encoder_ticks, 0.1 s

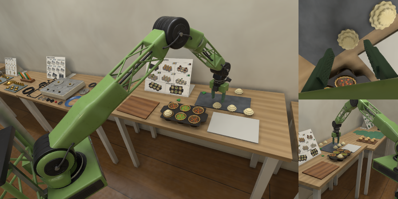R joints -2 62 76 0 42 -5, 1031 39 71, 0 0 -100, 13 -99 0, 63. Torso joints 816. Base. Camera 264 -588 822, 32 75 -58, 85 -50 -18
2022,2749,2916,2049,2527,1992,63,816,0,0,2048

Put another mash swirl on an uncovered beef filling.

2022,2758,2915,2049,2519,1992,70,815,0,0,2048
